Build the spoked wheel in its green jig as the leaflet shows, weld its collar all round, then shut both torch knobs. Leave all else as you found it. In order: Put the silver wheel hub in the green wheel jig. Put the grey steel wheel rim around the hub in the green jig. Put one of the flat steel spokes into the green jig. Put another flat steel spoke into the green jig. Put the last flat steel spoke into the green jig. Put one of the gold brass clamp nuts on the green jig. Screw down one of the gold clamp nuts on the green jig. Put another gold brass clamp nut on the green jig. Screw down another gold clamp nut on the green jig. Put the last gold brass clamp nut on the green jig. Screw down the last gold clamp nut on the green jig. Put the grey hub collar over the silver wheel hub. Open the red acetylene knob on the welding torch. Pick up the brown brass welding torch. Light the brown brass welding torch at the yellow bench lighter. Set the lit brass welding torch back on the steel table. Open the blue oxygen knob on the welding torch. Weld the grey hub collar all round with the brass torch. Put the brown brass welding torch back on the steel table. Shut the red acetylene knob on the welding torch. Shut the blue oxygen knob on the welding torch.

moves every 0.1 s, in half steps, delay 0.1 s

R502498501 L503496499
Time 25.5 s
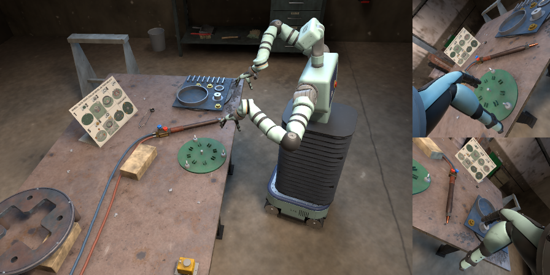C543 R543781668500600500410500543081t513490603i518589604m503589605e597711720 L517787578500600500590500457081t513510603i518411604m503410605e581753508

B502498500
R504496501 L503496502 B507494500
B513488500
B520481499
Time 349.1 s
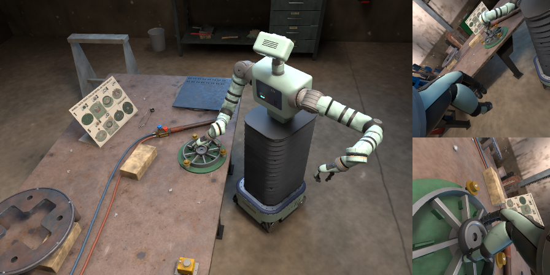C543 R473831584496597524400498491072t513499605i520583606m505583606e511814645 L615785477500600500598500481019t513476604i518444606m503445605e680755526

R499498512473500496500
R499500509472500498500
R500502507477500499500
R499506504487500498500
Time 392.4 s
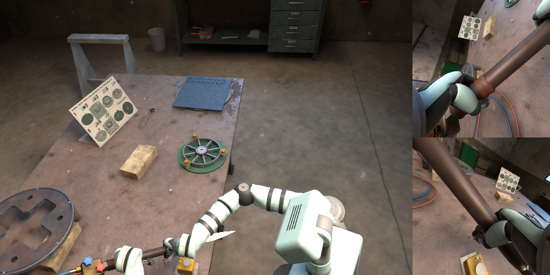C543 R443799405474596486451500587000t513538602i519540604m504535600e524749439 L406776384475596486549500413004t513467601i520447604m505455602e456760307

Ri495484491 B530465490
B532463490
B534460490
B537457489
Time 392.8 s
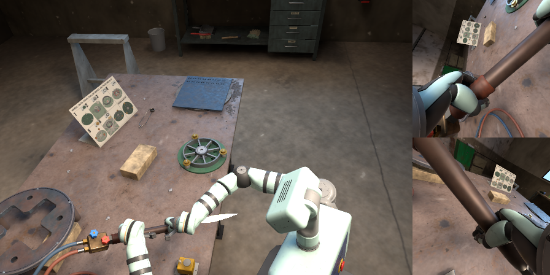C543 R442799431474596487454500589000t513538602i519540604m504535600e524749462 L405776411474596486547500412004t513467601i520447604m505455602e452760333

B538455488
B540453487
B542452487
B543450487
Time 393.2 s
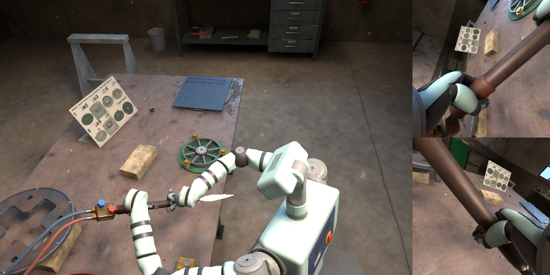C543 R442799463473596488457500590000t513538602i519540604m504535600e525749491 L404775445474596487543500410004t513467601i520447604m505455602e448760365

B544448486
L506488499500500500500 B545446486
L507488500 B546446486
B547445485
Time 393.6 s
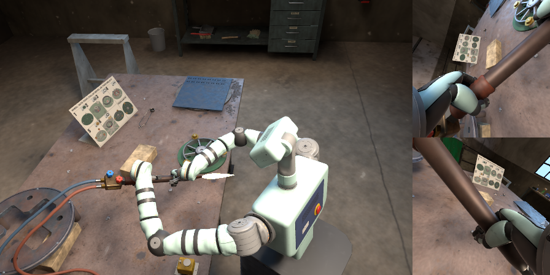C543 R443799505473596489462500592000t513538602i519540604m504535600e527749524 L405776488473596489539500408004t513467601i520447604m505455602e445760401

B548444485
B547444485
B547445485
B547445485
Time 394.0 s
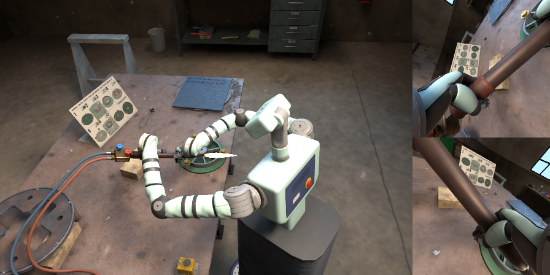C543 R446799539472596490465500594000t513538602i519540604m504535600e531749559 L407776524473596490535500406004t513467601i520447604m505455602e443760440

B547445486
B545447486
B545447486
B544448486
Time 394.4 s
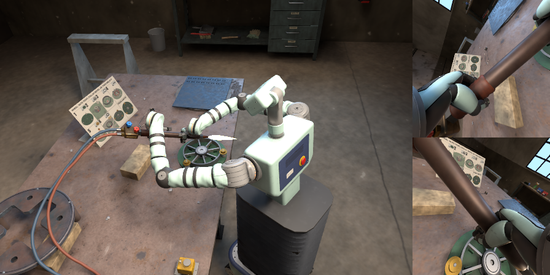C543 R451799575472596491470500595000t513538602i519540604m504535600e537749592 L411776562472596491531500405004t513467601i520447604m505455602e443760477

B542451487
B541452487
B539454488
B537456489
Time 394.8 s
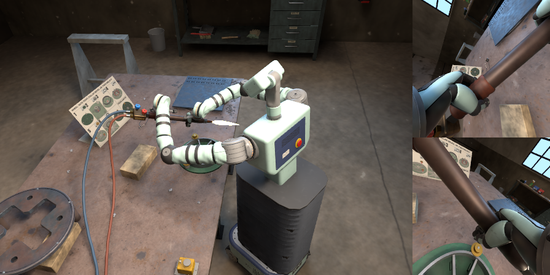C543 R456799609471596492474500596000t513538602i519540604m504535600e543749622 L416776597472596492527500404004t513467601i520447604m505455602e445760510

B536459489
B534461489
B531464490
B528467491
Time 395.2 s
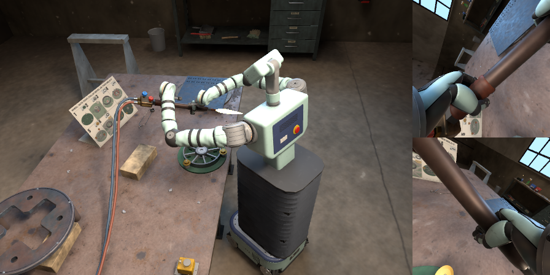C543 R462799636471596493477500597000t513538602i519540604m504535600e549749646 L421776625472596493524500403004t513468601i520448604m505455601e447760537

B525470492
Lt503478490i498513496m500504498 B523473493
B520477494
B517480495
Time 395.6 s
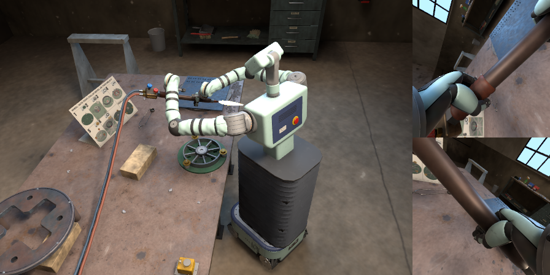C543 R467798656471595494479500598000t513538602i519540604m504535600e554749662 L425776646471596494522500402005t515469602i520448604m505456601e449761556

B514483495
B512487496
B508491498
B505495499
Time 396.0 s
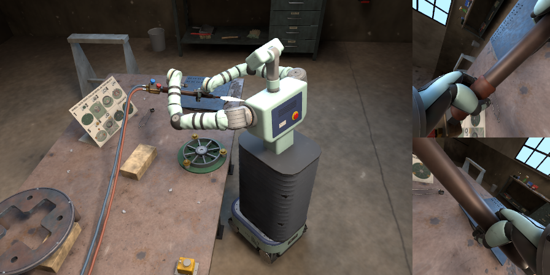C543 R469799664471595494480500598000t513538602i519540604m504535600e556749671 L427776654471596494521500402005t515469602i520448604m505456601e451761565

hold
hold
hold
hold
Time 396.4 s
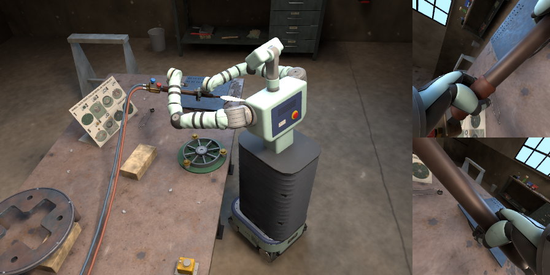C543 R469798664471596494480500598000t513538602i519540604m504535600e556749671 L427776654471596494520500402005t515469602i520448604m505456601e451761566

hold
hold
hold
hold
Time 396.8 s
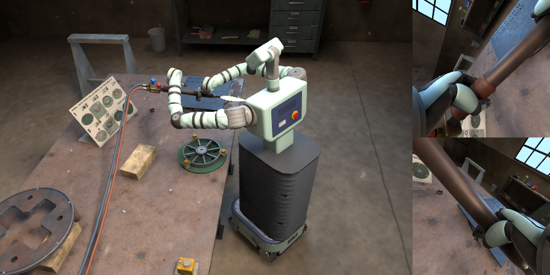C543 R469799664471595494480500598000t513538602i519540604m504535600e556749671 L427776654471596494520500402005t515469602i520448604m505456601e451761566

R506494499 L507486497
hold
R508498496 L509488501
R512508489502498497500 L512500493499498497500
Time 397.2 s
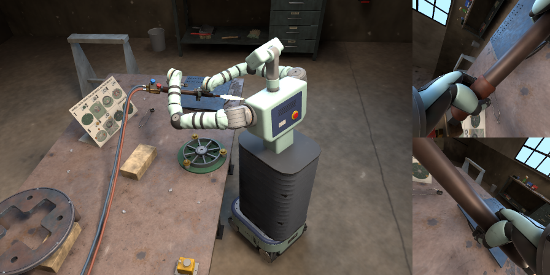C543 R469798664471596494480500598000t513538602i519540604m504535600e557749672 L427777654471596494521500402005t515469602i520448604m505455601e451761566

R516516480503494492500 L514518483502496494500
R520524470504496491500 L514536473502496489500
R524534465502498489500 L514552466502498487500
R524542465503498488500 L514566466502498487500
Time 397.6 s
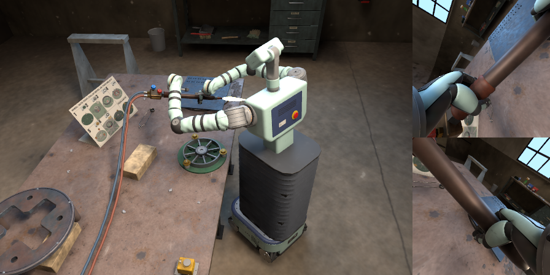C543 R473806658480598495477500597000t513538602i519540604m504535600e555751670 L429789647479598496523500403004t515469602i520448604m505455602e451767558

R525546471503500488500 L513574470502498487500
R521550480503500488500 L511580476503500485500
R516552487506498487500 L510584482503500485500
R513552492506498487500 L507586490503498488500
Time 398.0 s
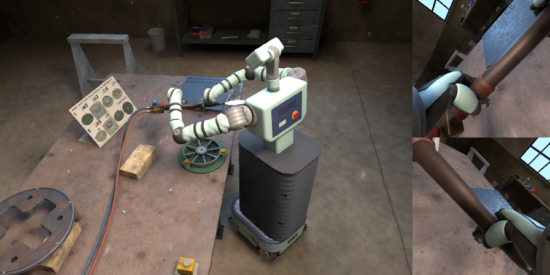C543 R476817654489599497477500597000t513538602i519540604m504535600e553757665 L431807643489599497523500403004t514468602i520448604m506455602e453777550

R509552497503498488500 L506586495503498488500
R508552498502498489500 L505582496503500488500t503479490m499506496
R507550500504498491500 L507578497502500489500
R507546500503498495500 L506564499502500494500
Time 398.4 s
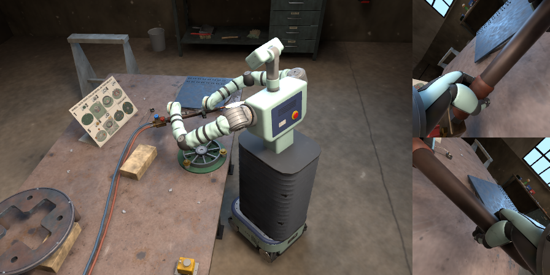C543 R477830654500600499476501597000t513538602i519540604m504535600e551764659 L432828643499600500524500403004t514468601i520448604m505454602e458786550

R506542499 L504546498501500498500
R506536499 L504532498
R504528501 L504524498
R504522501 L504516498
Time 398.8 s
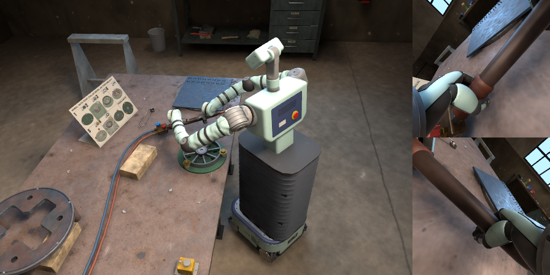C543 R477841654501600500476500597000t513538602i519540604m504535600e550770654 L432840643500600500524500403004t514467601i520448604m505454601e461791551

R504514501501500503500t498513494i496488494m500495498 L504518498t502485494i498510497m499505498
R504504498t499504498i499496498m500498499 L503510499t501495498i499504499m500502499
R503494499t500499500i500501500m500501500 Lt500501500i500499500m500499500
Rt500499500i500501500m500502500 Lt500501500i500498500m501498500
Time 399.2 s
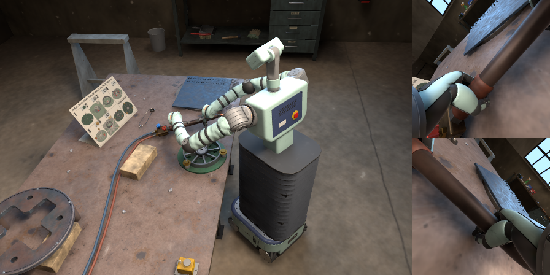C543 R478843654501600500477500597000t513537602i520542604m504535600e550772653 L432842643500600500524500403007t514469601i520447604m505454602e462792551

R502494501t499500500m500501500 Lt500499500i501500500m500499500
Rt499499500m500502500 Lt500499500i500501500
Rt499497500i500502499m500504500 L502492497t500501500i500498501m500498500
Rt499489501i500511500m500512502 Lt499508501i500493501m500490501
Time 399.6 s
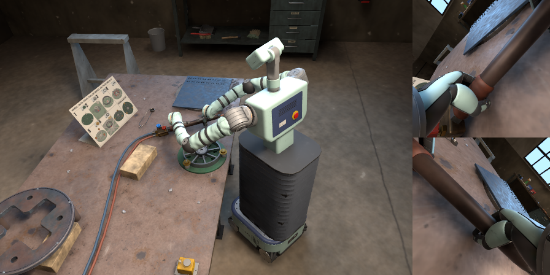C543 R478843654500600500476500597000t513536602i520542604m504536600e550772653 L432843643500600500524500403009t514470602i520446604m505451602e462792551

Rt499491502i500509501m500510504 L503494499t499508502m500490502
Rt499485502i500514501m501514505 L503494499t499515502i500487501m500485502
Rt500489501i499510500m501510503 Lt499510502i500491501m500492501
Rt500484500i498514499m501515501 Lt499512501i499487500m499488500
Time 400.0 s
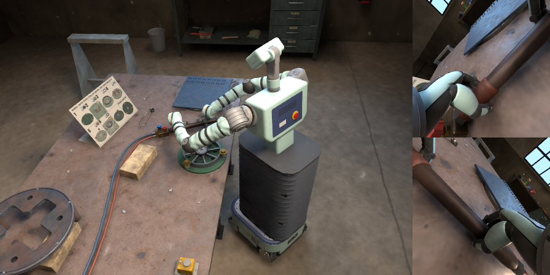C543 R478842654500600500476500597019t512522604i520556605m505552605e550771653 L432842643500600500524500403036t513484604i520435605m506436605e462792552

Rt500480499i498514500m501518500 Lt500511500i500489500m500489500
Rt500480499i500512501m501523499 Lt500508500i500493500m500493500
Rt500493500i501507501m500512500 Li500499500
Rt500502501m500503500 Li500502500
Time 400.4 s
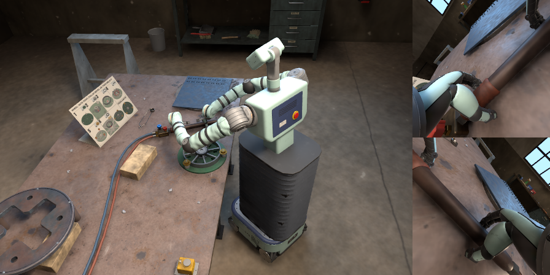C543 R478842654500600500476500597058t513502604i519571605m506574605e550771653 L432842643500600500524500403055t513494605i520426605m505427605e462792551

Ri501500500 Lm500501500
hold
hold
R502498501
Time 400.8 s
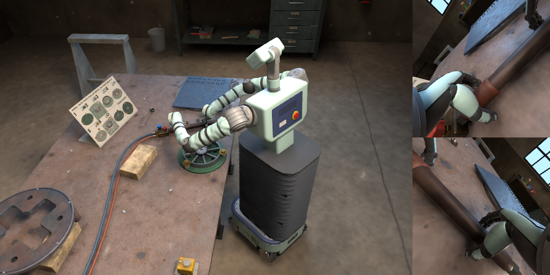C543 R478842654500600500476500597051t512507605i520571605m506571605e550771653 L432842643500600500524500403054t513494605i520427605m505427605e462792551

hold
Ri500499500
R502498501t501504500i500497500m500498500
Rt501509500i499495500m500496500
Rt501510499m500495500
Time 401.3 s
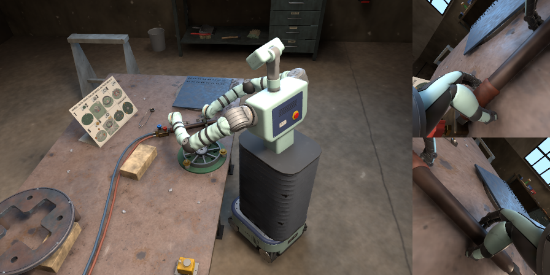C543 R477842654500600500476500597047t513509605i520568605m505569605e550771653 L432842643500600500524500403054t513494605i520427605m505427605e462792552

R504490501t500508499i500498500m500497500e496490502 L503488499
R504474501t500503500i500501500m499500500 L503472499
R503458499t500495500i501502500m500502500 L503454499
R503446499t500491500i500504500m500504500 L503442499
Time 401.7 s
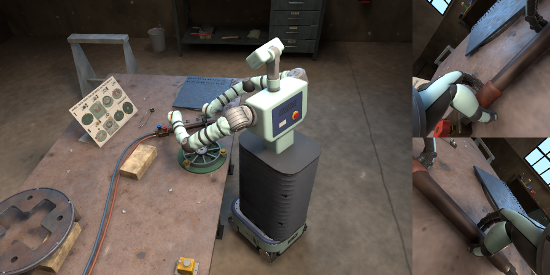C543 R477838655500600500476500597040t513514605i520567605m505567605e550768655 L432837643500600500524500403054t513494605i520427605m505427605e461790551

R506442499t500493500 L502428501500496500500t500495500i500505500m500505500
R503444499t500496500 L498412499500492500500
R503450499i500501500 L479416495500486500500m500505500
R503458499 L447434493500480500500t500496500i500505500m500505500
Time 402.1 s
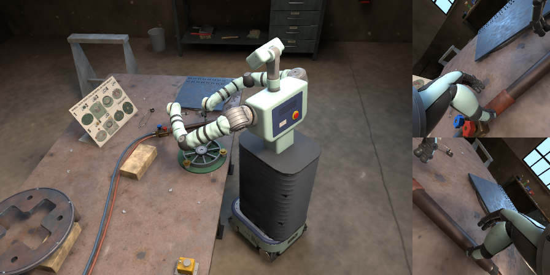C543 R477826654500600500476500597050t513508604i520570605m505570605e550762660 L429820642499600500531501405046t513490605i520432605m505432605e456783549

R503466499 L429456490498478499500t500496500
R503472499 L425474490500480500500t500492499i500504499m500503499
R503480499 L432484493502482501500t500499500i500501500m500501500
L445488492500484500500t500495500i500503500m500503500
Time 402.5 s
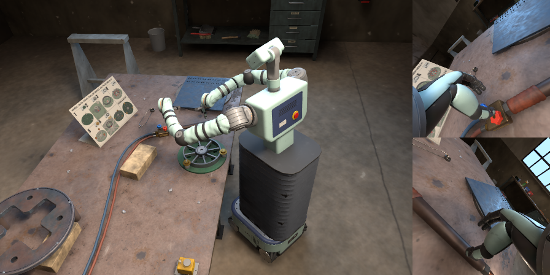C543 R477821654500600500476500597050t513508604i520570605m505570605e550759661 L413814641500600500545500411036t513484604i520436605m505436605e454777553

L457492492499488502500t500502500i500499500m500499500
R504496501 L466494496501492503500t500501500m500499500
L475498498501494503500
L483502496
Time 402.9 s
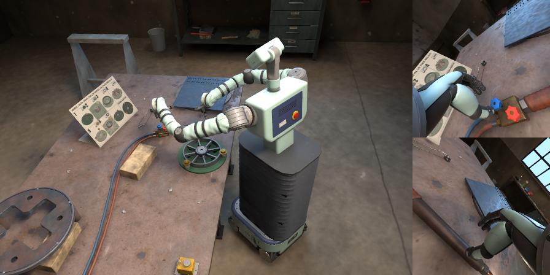C543 R477820655500600500476500597050t513508604i520570605m505570605e550759661 L404814640500600500551500414038t513485604i520435605m505435605e453775556

L491502496
hold
hold
hold
hold
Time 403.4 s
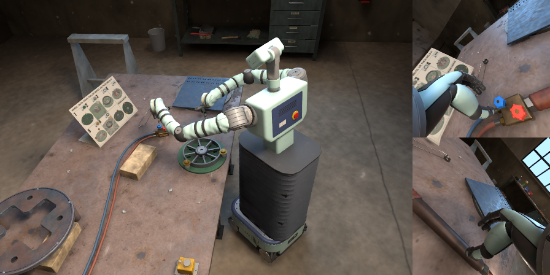C543 R477820654500600500476500597050t513508604i520570605m505570605e550759661 L403815639500600500551500414038t513486604i520435605m505435605e453775557

L504514505500502500500
L502532511500504500500
L502538508500504500500
L503536502
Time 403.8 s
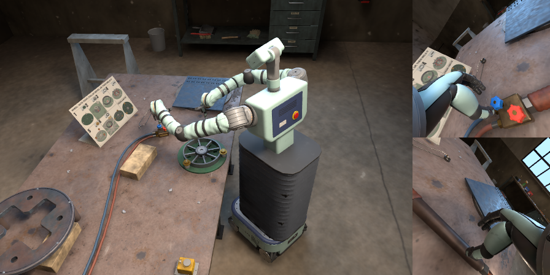C543 R477821655500600500476500597050t513508604i520570605m505570605e550759661 L403822641500600500549500413038t513486604i520435605m505435605e455777560

L503532499
L503528499
L504522498
L504516498500502500500t500497500i500502500m500502500
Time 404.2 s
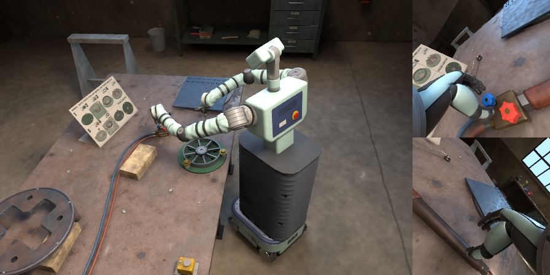C543 R477820654500600500476500597050t513508604i520570605m505570605e550759661 L403828641500600500549500413038t513486604i520435605m505435605e456780561

L503508499500504500500t500492500i500508500m500508500
L503498499499504502500t500488500i500511500m500511500
L503496499500500500500t500489500i500511500m500511500
L504496498500496500500t500498499i500501500m500501500
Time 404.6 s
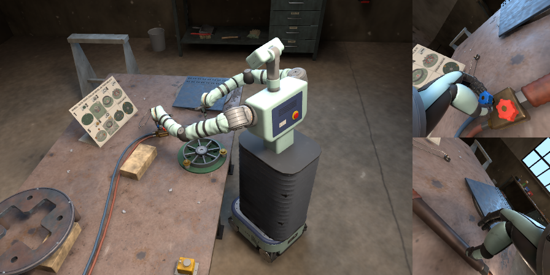C543 R477820655500600500476500597050t513508604i520570605m505570605e550759661 L402830641500600500547500412020t513477605i520444605m505445605e457780562

L506496499500492500500t501489496i499503499m500502498
L503496499500488500500t503478491i498508497m500507496
L503494499500470500500t502480493
L503494499500450500500t502480494i499512497m499510497
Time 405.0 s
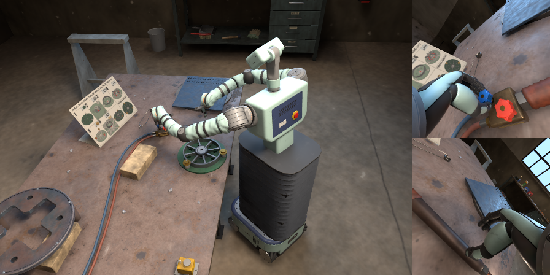C543 R477820655500600500476500597050t513508604i520570605m505570605e550759661 L403830641501600500559500419018t513474603i520443605m506445604e457781561

L503496499499440502500t503478492i499514496m499511496
L503496499499434502500t503475489i498515495m499512495
L503494499500432500500t505471487i497515495m500512495
L503494499500432500500
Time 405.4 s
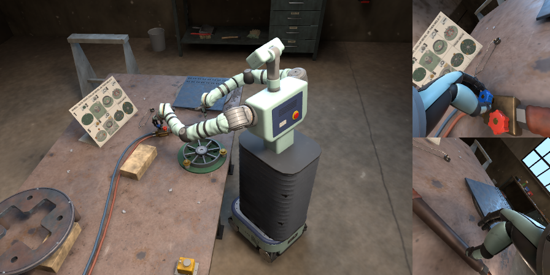C543 R477820654500600500476500597050t513508604i520570605m505570605e550759661 L403830641501600500590499456017t512475604i520445605m505447604e459783565

L501496498499432502500i498515494
L503496499499438502500
L503494499500462500500
L503494499500486500500
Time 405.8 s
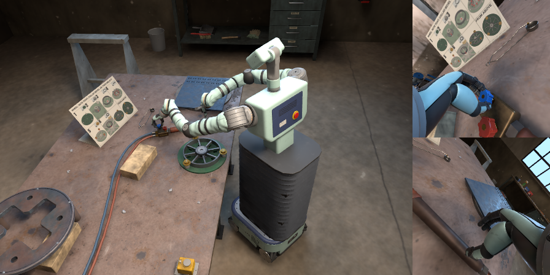C543 R477821655500600500476500597050t513508604i520570605m505570605e550759661 L403830641500600500600500497016t512475604i521445605m505447604e463783574

hold
hold
Lt504477491i497511496m499509496
Lt501492498i499504499m500503499
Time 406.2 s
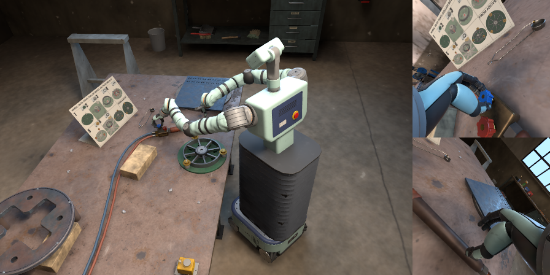C543 R477820654500600500476500597050t513508604i520570605m505570605e550759661 L403830641500600500600500499016t511475604i521445605m505447604e463783574

Lt500501500i500499500m500499500
L502494497t500501500i501499500
L504484498t500501500i500498500m500498500
L504472498t500501500i500498500m500497500
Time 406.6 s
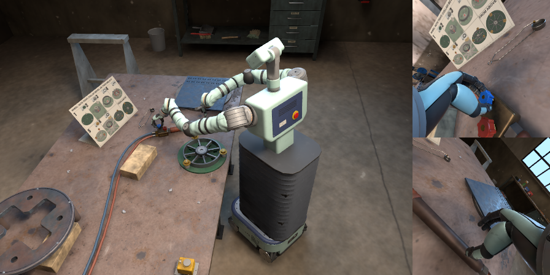C543 R477821655500600500476500597050t513508604i520570605m505570605e550759661 L402829641500600500600500499021t511478604i521443605m505445604e463783574

L503462499t501506500i500494500m500494500
L504460501500502500500t501510500i500492501m500492501
L510464500500516500500t501508500i499494500m500493501
L513472499500530500500t501504500i499497500
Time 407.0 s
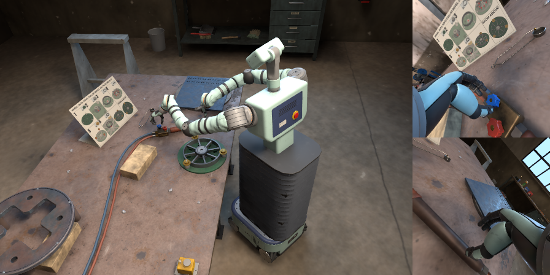C543 R477821655500600500476500597050t513508604i520570605m505570605e550759661 L403821641500600500600500493036t512485604i521436605m505438605e461782572

L520480499500534500500
L526486501500534500500m500499500
L529492503500534500500
L532494503500536500500t500502500i500497500m500497500
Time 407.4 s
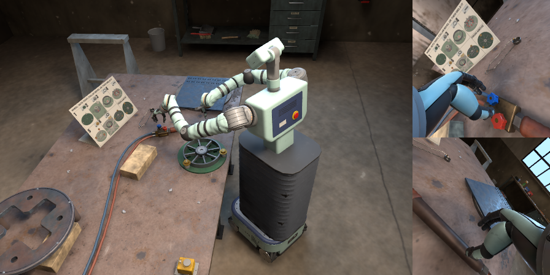C543 R477820654500600500476500597050t513508604i520570605m505570605e550759661 L408819641500600500595500467038t512486604i520436605m505436605e460784565

L530494501500536500500t500508500i500492500m500492500
L530496501501534498500t500512500i500488500m500488500
L529496503501534498500
L528496502500536500500
